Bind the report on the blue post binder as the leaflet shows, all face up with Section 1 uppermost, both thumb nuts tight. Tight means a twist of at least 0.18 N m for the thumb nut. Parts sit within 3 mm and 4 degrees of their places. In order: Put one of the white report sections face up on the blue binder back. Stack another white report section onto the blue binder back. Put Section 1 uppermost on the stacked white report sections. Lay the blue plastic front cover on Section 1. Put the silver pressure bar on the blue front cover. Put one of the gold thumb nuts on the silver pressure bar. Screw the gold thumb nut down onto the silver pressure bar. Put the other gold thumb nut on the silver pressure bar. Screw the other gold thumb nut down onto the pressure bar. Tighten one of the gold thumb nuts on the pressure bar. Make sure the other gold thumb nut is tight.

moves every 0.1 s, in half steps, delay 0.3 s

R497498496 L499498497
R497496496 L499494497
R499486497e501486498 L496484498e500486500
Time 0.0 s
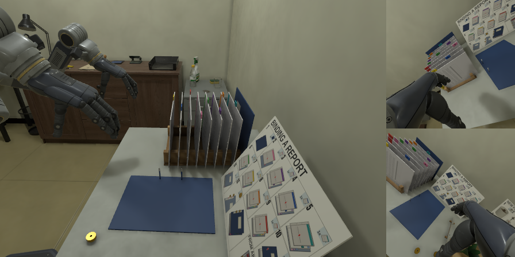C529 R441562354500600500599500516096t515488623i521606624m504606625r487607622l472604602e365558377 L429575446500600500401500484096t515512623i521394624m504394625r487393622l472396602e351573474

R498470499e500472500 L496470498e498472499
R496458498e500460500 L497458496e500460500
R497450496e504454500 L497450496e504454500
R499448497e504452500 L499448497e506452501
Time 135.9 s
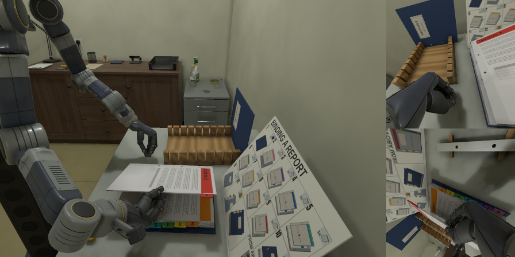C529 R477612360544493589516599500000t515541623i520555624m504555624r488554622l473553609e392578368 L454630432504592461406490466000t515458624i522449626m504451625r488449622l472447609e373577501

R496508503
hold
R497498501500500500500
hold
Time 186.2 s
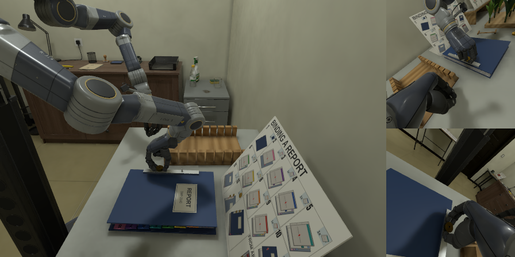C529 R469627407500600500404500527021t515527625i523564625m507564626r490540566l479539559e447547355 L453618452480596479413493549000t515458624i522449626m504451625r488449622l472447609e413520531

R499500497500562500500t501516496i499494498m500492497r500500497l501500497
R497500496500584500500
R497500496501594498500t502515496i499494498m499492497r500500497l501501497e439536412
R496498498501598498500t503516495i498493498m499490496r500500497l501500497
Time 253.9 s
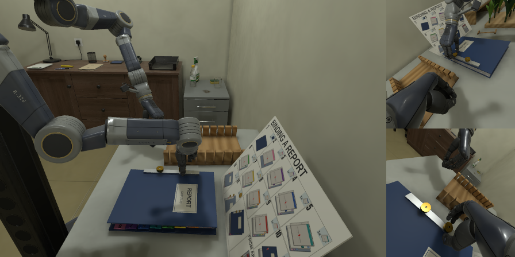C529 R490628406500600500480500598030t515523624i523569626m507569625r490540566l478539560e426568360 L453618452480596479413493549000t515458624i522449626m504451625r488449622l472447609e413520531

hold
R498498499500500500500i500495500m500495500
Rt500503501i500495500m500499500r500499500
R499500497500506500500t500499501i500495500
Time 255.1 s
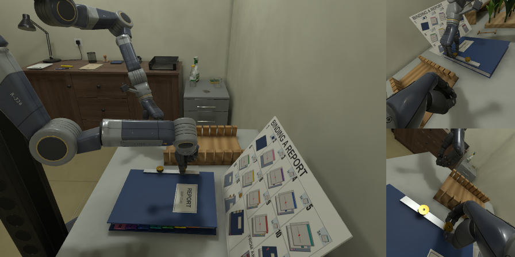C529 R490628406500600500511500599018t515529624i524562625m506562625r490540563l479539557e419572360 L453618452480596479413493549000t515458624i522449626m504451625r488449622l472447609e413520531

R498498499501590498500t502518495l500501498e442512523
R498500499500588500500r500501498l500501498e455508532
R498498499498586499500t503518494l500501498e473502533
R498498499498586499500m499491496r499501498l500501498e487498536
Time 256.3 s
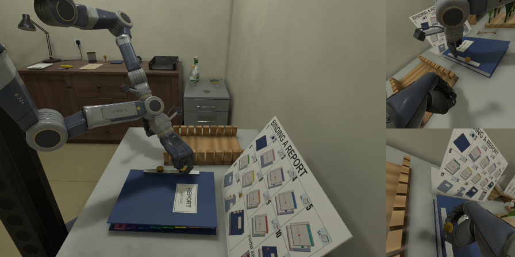C529 R490628406501600501573500432017t515529624i524562625m506561625r490542556l478542551e399576380 L453618452480596479413493549000t515458624i522449626m504451625r488449622l472447609e413520531

R498496499499542502500
R498496499500524500500
R499496497500512500500
hold
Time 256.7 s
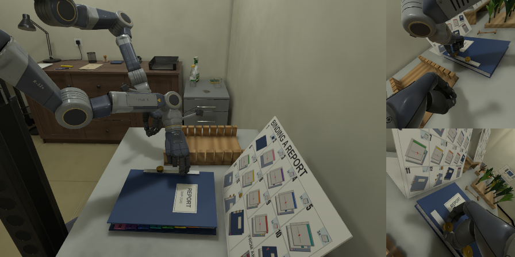C529 R489628406500600500523500403017t515529624i524562625m506562625r490543556l478542551e413566394 L453618452480596479413493549000t515458624i522449626m504451625r488449622l472447609e413520531

hold
hold
hold
hold
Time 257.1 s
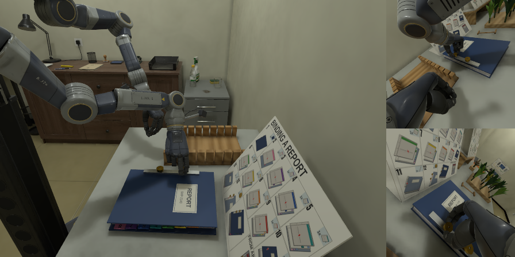C529 R489628406500600499516499401017t515529624i524562625m506562625r490543556l478542551e416563396 L453618452480596479413493549000t515458624i522449626m504451625r488449622l472447609e413520531

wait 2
Rt502511497i499494498m500495498
R501498498502498501500t500502500i500499500m500499500
R500498500502494501500t500499500i500501500m500501500
R498496499500486500500t500498500i500503500m500502500
R498498499500470500500t501497500i500504500m500503500
R498500499500452500500t500494500i500507500m500507500r500499502l500499501
R496500498500428500500t500492500i500510500m500512499r500497503l501497503
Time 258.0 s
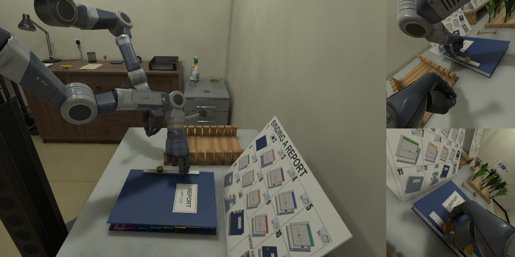C529 R490628406500600500518500402020t514528624i524563625m506563626r490543556l478542551e416563396 L453618452480596479413493549000t515458624i522449626m504451625r488449622l472447609e413520531

R497500496500408500500m500509499r500498506l501498505e430552437
R497500496503398499500m500504500l500499503
R496500498502396501500r500500503l500501504
R496500498500398500500r500500502l500500503
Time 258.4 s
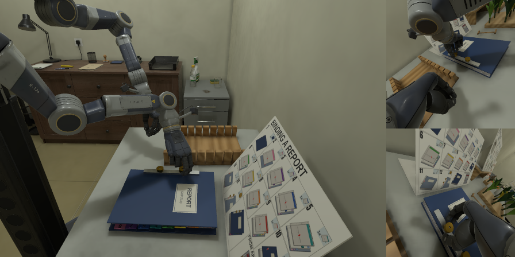C529 R490627406500600500560500420037t514521624i524572625m506574625r490540558l478540553e403574385 L453618452480596479413493549000t515458624i522449626m504451625r488449622l472447609e413520531

R499500497501402498500r500500502
R499500497501408498500r500500502e488506450
R499498497501412498500r500500502l501500501e508502456
R499500497502414501500r500500502e521500466
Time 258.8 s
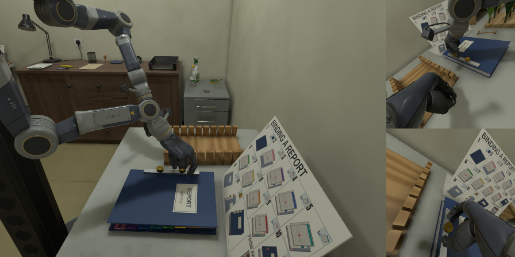C529 R489628406499600499599501487041t514518624i524575625m506575625r490540563l478540558e393579371 L453618452480596479413493549000t515458624i522449626m504451625r488449622l472447609e413520531

R499500497502414501500l500500501e537496470
R500500496502412501500l500499501
R500500496502406501500
R499500497502400501500t501504500i500495500m500495500
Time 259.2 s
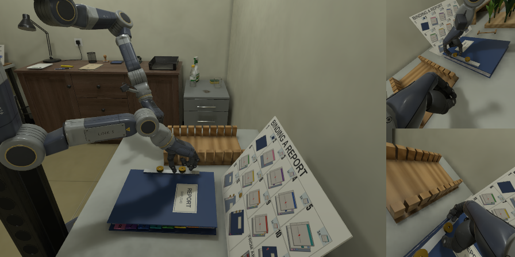C529 R489627406500600499589500545042t514518624i524575625m506575625r490540565l479540559e395579364 L453618452480596479413493549000t515458624i522449626m504451625r488449622l472447609e413520531

R500500496501396503500
R500498496501400503500t500504500i500495500m500495500
R500496496502422501500t500503500m500497500
R497496496502444501500t500503500i500498500
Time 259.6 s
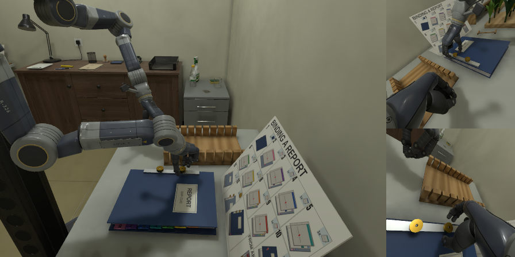C529 R490628406501600499537500593040t515519624i524574625m506574625r490540566l479539560e408576361 L453618452480596479413493549000t515458624i522449626m504451625r488449622l472447609e413520531

R496498498501464503500i500498500m500498500
R497498496499482502500t500507499i499495499m500496499r500501498l500501498
R497498496500492500500t500503500i500495500m501495500r500501500l501500500
Rt500503500i500496500m501496500r500500501l500500501
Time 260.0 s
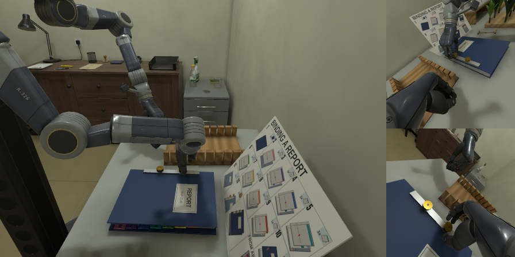C529 R490628406501600500474500597029t515524624i524568625m506569625r490540566l479539560e428566362 L453618452480596479413493549000t515458624i522449626m504451625r488449622l472447609e413520531

R498498499t500497501i500501501m500496501
R498498499500502500500t500503499i499498499m500498499
R498498499500508500500t501511497i499495498m499495497r500500497l501500498
R499500497500518500500t501513497i499494498m500495497
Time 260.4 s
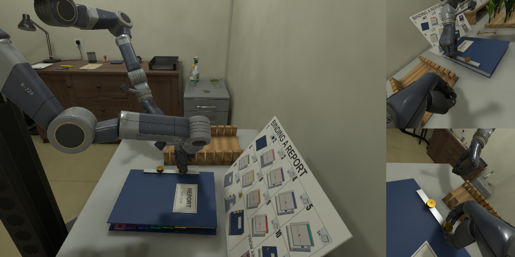C529 R490627406500600500468500595022t515527624i524564625m507564625r490540566l479539560e429565362 L453618452480596479413493549000t515458624i522449626m504451625r488449622l472447609e413520531

R499498497500532500500r500500497l501500497e473520487
R498498499500550500500t501511497i499494498m500495498r500500497l501500497
R498500499500574500500t501511497i499493498r500500497
R498500499500594500500t501512497m499494498r500500497l500500498
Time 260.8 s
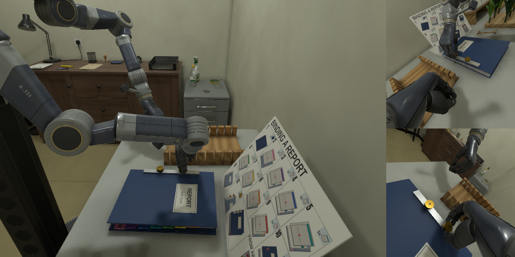C529 R490628406500600500478500598019t515529624i523563625m506563624r490540564l479539558e427567362 L453618452480596479413493549000t515458624i522449626m504451625r488449622l472447609e413520531

R498498499500602500500t502514496i499493498r500500497l500500498
R498498499501602498500t502516496i499492498m500493498l500500498
R500498500501596498500t503518495i499491498m500492498r500501497l500501498e430516519
R499498502500588500500m500492497l500501498e448510529
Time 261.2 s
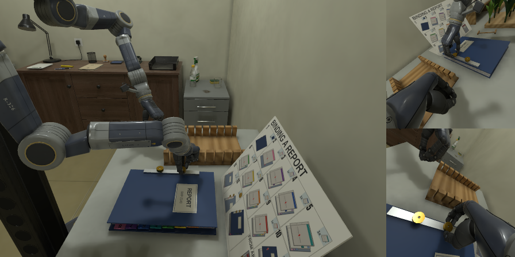C529 R490628406499600500538501593018t514529624i524563625m506562624r490540560l479539555e412575360 L453618452480596479413493549000t515458624i522449626m504451625r488449622l472447609e413520531

R498500499498586499500t503519494i498490497m500492497e463504530
R498500499498586499500r499501499l500501499e478500531
R500500500500588500500e494496540
R500500500500592500500
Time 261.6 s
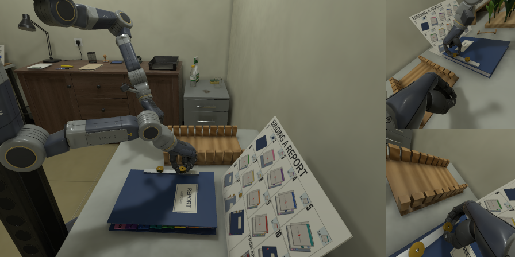C529 R490627406500600500589500545017t514529624i524562625m506562625r491541557l479540552e396579364 L453618452480596479413493549000t515458624i522449626m504451625r488449622l472447609e413520531

R498500499500596500500r500502499l500501499
R500500500500600500500
R500500500499602502500
R500500500499604502500
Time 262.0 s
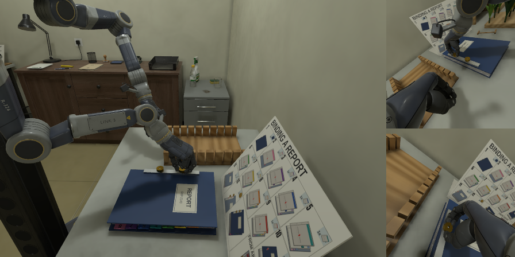C529 R490628406500600500598500478017t514529624i524562625m506562625r490542556l478541551e394579372 L453618452480596479413493549000t515458624i522449626m504451625r488449622l472447609e413520531

R498498499499600502500
R498498499499580502500t506520494
R498498499499556502500
R498498499499536502500
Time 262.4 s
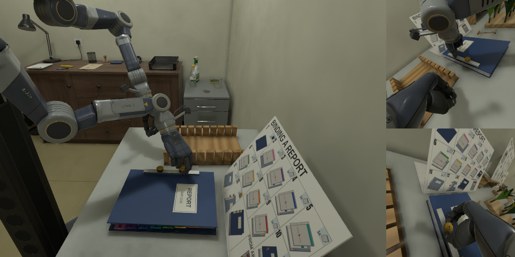C529 R490628406501600500546500411017t513529624i523561625m506562625r490543556l478542551e408570390 L453618452480596479413493549000t515458624i522449626m504451625r488449622l472447609e413520531

R498498499501520503500
R498498499502510501500
hold
hold
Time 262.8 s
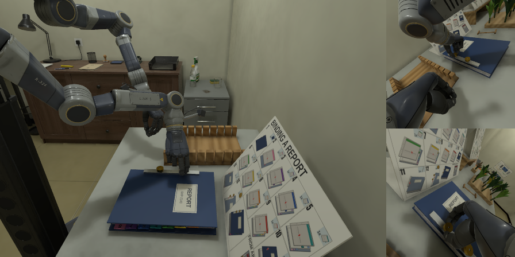C529 R490628406501600499518499402017t514529624i523562625m506562625r490543556l478542551e415564395 L453618452480596479413493549000t515458624i522449626m504451625r488449622l472447609e413520531

Rt504514496i499494498m500494498
R500498500501498503500t501504499i500498499m500498499
R500498500501492503500t500499500i500501500m500501500
R498500499500484500500t500498500i500502500m500502500
R498500499500470500500t500497500i500503500m500503500e471520491
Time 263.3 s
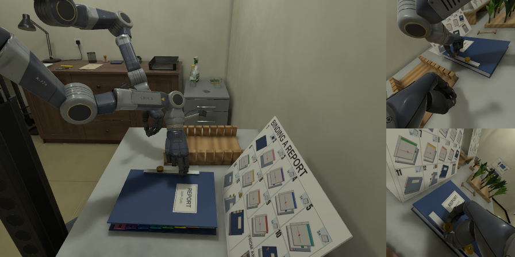C529 R490628406501600500516500401018t514529624i524562625m506562625r490543556l478542551e417563396 L453618452480596479413493549000t515458624i522449626m504451625r488449622l472447609e413520531

R498500499501454503500t500496500i500505500m500505500
R496500498501428503500t501491500i500510500m500512499r500499502l500499501
R496500498500406500500t501493500i500509500m500509500r500498506l501498505
R496498498501398498500r500499504l500498504
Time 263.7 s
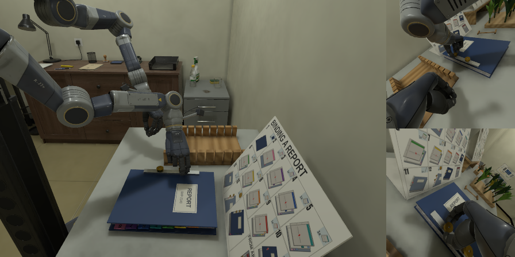C529 R490628406500600500533500406024t513526624i524565625m506566625r490543556l478542551e410567393 L453618452480596479413493549000t515458624i522449626m504451625r488449622l472447609e413520531

R496498498500398500500t501499500r500499506l501499506
R499500497500400500500r500499505
R499500497502400501500l501500504
R498500499503406499500r500500502e489510449
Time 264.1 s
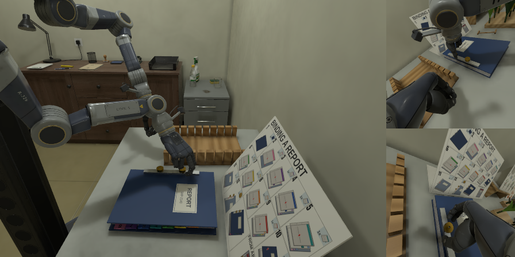C529 R490628406500600500581500442041t514519624i524574625m506575625r490541560l478540554e399576381 L453618452480596479413493549000t515458624i522449626m504451625r488449622l472447609e413520531

R498498499503412499500r500500501e507504454
R499500497502414501500e521500466
R499500497502414501500e536496472
R499502497502412501500
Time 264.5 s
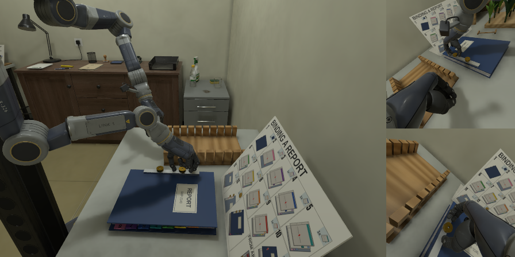C529 R490627406500600499599500514041t515518624i524575625m506575625r490540565l479539559e393579368 L453618452480596479413493549000t515458624i522449626m504451625r488449622l472447609e413520531

R500500496502406501500e569484483
R499500497502400501500t500504500i500496500m500495500
R500498496502396501500
R499498497501400503500t500504500i500496500m500495500
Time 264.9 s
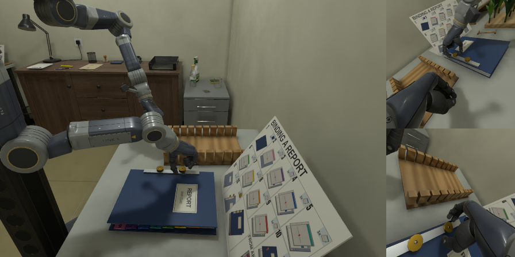C529 R490628406500600499569501572041t515518624i524575625m506575625r490540566l479539560e400579362 L453618452480596479413493549000t515458624i522449626m504451625r488449622l472447609e413520531

R499496497501422503500t500504500i500496500m500497500
R497496496502446501500t500501500i500500501m500499500
R497496496500466500500t500506499i500498500m500497499r500500499l500500499
R497498496500480500500t500503500i500496500m500496500r500500501l500499500
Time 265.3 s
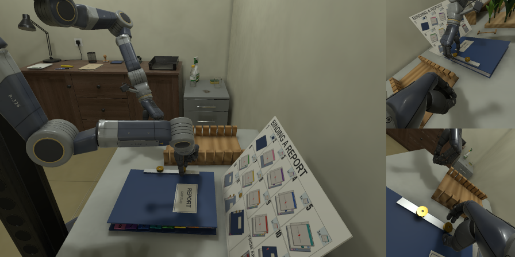C529 R490628406501600499492501600032t515523624i524570625m506570625r490540566l479539560e424569360 L453618452480596479413493549000t515458624i522449626m504451625r488449622l472447609e413520531

Rt500503500i500494499m500495500
R499498497499498502500t500502501i500495500m500496501r500500501
Rt500503500i500496500m500495500
R498498499500502500500t500504500i500501500m500500499
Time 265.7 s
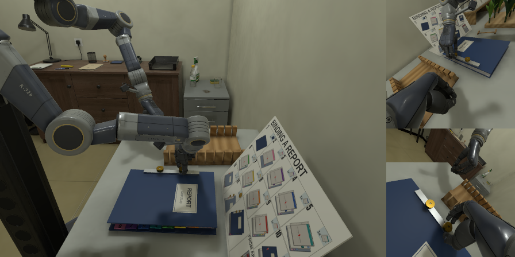C529 R490628406501600500470500595025t515527624i524568625m506567625r490540566l479539559e429566361 L453618452480596479413493549000t515458624i522449626m504451625r488449622l472447609e413520531

R498500499501508498500t500504499i499498499m500497498r500500499
R499500497500516500500t501512497i499494499m500494498r500500497l500501498
R496498498500532500500t501519494i499490497m499491497l501500497
R496500498500550500500t501519494m499491497r500500497l501501497
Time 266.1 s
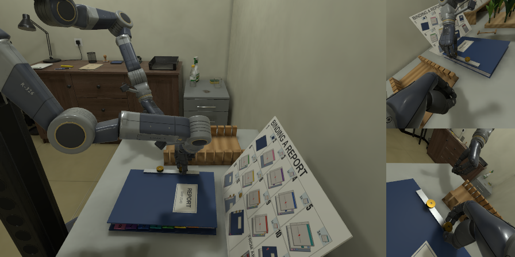C529 R490627406500600500469500595021t515528625i524564625m506564626r490540566l479539560e429565361 L453618452480596479413493549000t515458624i522449626m504451625r488449622l472447609e413520531

R498500499500574500500t503519494i498490497m499490496r500500497l501501497
R498498499500594500500r500500497
R498498499501602498500r500500497l500500498
R497500501501602498500t503519494r500500497l500500498
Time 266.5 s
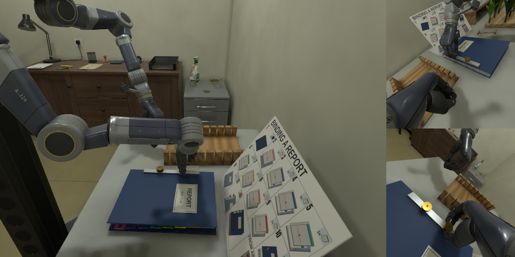C529 R490628406500600500493500600017t514530624i524562625m506563625r490540563l479539557e422570360 L453618452480596479413493549000t515458624i522449626m504451625r488449622l472447609e413520531

R499498502500596500500e432516520
R500498500500590500500m500491497r500501497l500501498e448508529
R500498500498586499500e463504530
R500498500498586499500e478500531
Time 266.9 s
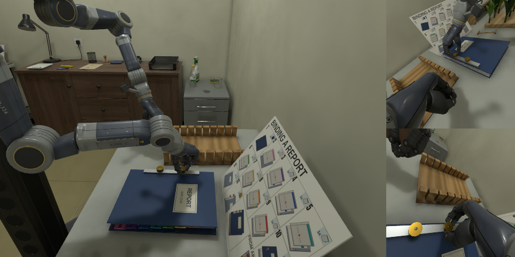C529 R490628406500600500563500578017t514530624i524563625m505562625r490540560l479540554e402578361 L453618452480596479413493549000t515458624i522449626m504451625r488449622l472447609e413520531

R500500500501588498500r499501499l500501499e492498539
R500500500500590500500
R500500500499594502500
R500500500499600502500m500492497r500501499
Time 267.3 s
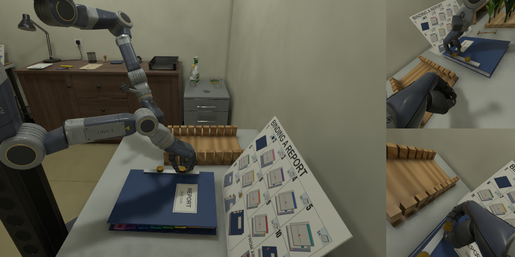C529 R490628406500600500598500521017t515530624i524562625m505562625r490541557l479541552e393579367 L453618452480596479413493549000t515458624i522449626m504451625r488449622l472447609e413520531

R500498500498604499500
R500498500498604499500
R498498499499600502500
R498498499499580502500e564444567
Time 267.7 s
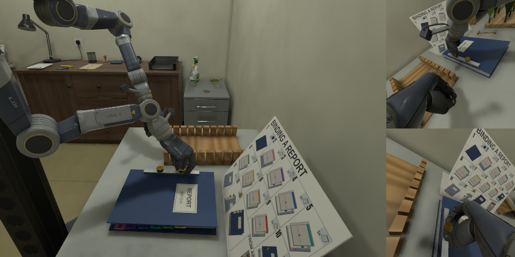C529 R490628406500600501587501451017t514529624i524562625m505561625r490542556l478542551e398577378 L453618452480596479413493549000t515458624i522449626m504451625r488449622l472447609e413520531

R498498499499556502500t505520493r500501500
R498498499499536502500
R498498499501520503500
R498498499502508501500
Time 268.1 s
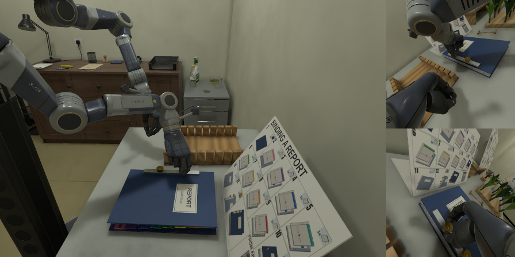C529 R490628406501600500534500406017t513529624i524561625m505562625r490543556l478542551e411567393 L453618452480596479413493549000t515458624i522449626m504451625r488449622l472447609e413520531

hold
hold
Rt504514496i499494498m500494497
Rt501504499i500498499m500498499
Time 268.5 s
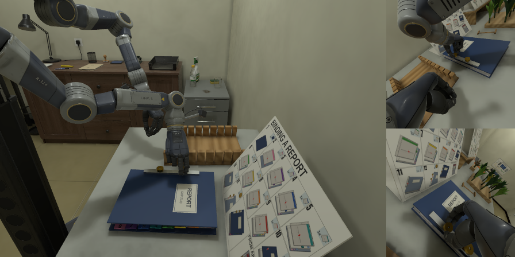C529 R490628406501600500516500401017t514529624i524562625m505562626r490543556l478542551e416563396 L453618452480596479413493549000t515458624i522449626m504451625r488449622l472447609e413520531

R498498499501494503500t500499500i500501500m500501500
R498498499501484503500t500498500i500502500m500502500
R498498499499470502500t500497500i500503500m500503500
R498500499500452500500t500496500i500505500m500505500
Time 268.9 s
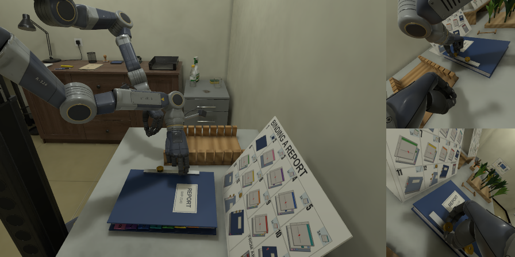C529 R490628406501600500517500401019t514528624i524562625m505562625r490543556l478542551e416563396 L453618452480596479413493549000t515458624i522449626m504451625r488449622l472447609e413520531

R496500498500428500500t501490500i500511500m500512500r500500503l500500503
R496500498500408500500t501493500m500510500r500498506l500499504
R496500498502398501500t501496500m501506500r500496505l501498506
R498498499500396500500r500498505
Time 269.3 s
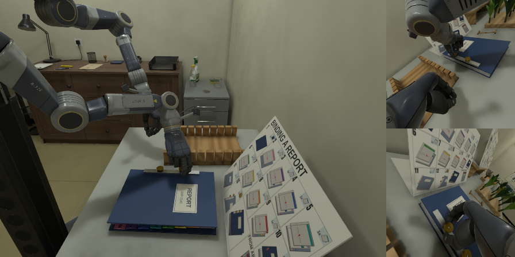C529 R490628406500600500545500411028t513524624i524567625m505567626r490543556l478542551e410568393 L453618452480596479413493549000t515458624i522449626m504451625r488449622l472447609e413520531

R498498499500398500500r500499504l500500502
R499500497500402500500l500500502
R499500497503408499500r500500502e490508451
R498500499503412499500e508504456
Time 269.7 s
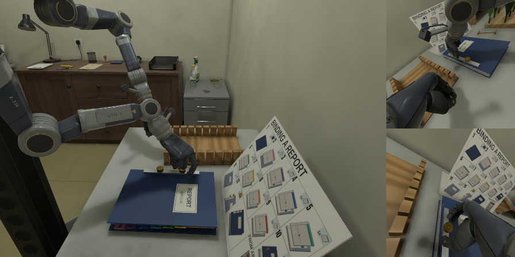C529 R490628406500600499595500468042t514518624i524575625m506576626r490540563l479540557e397577377 L453618452480596479413493549000t515458624i522449626m504451625r488449622l472447609e413520531

R499500497502414501500l500499501e520500468
R499500497502414501500e538496473
R499500497502412501500
R500500496502406501500e570482484
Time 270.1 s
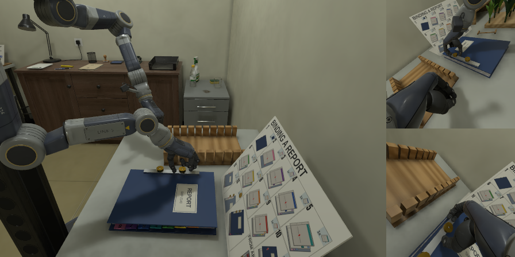C529 R489628406500600499593500537042t515518624i524575625m506576626r490540566l479540559e394580366 L453618452480596479413493549000t515458624i522449626m504451625r488449622l472447609e413520531

R502500496502400501500t500505500i500496500m500494499
R501498494502396501500
R499498497501400503500i500496500m500495500
R499496497501422503500t500503500i500496500m500497500
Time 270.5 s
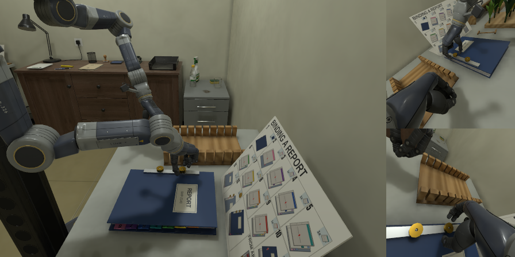C529 R490628406501600499546501589042t515519624i524575625m506575626r490540566l478539560e404578361 L453618452480596479413493549000t515458624i522449626m504451625r488449622l472447609e413520531

R497496496502444501500t501503500i500498500m500499500
R497498496500466500500t501513497i499494499m500494498r500501498l501501498
R499496497500482500500t500504500i500496500m500496500r500501500l501500500
Rt500497501m500497501r500500501
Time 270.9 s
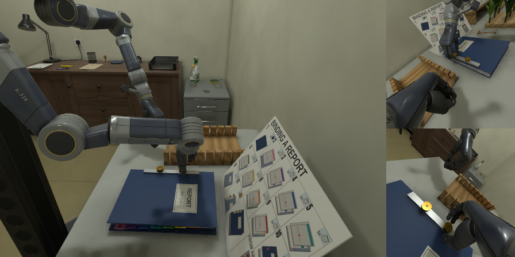C529 R490628406500600500481500598030t515524624i524569625m506569625r490540566l478539560e424569361 L453618452480596479413493549000t515458624i522449626m504451625r488449622l472447609e413520531

R498498499500498500500i500497501m500497501
Ri500496500m500496500
Ri500495500m500498500
R497500496500508500500t500509499i499496499m500497499r500500499l500500499
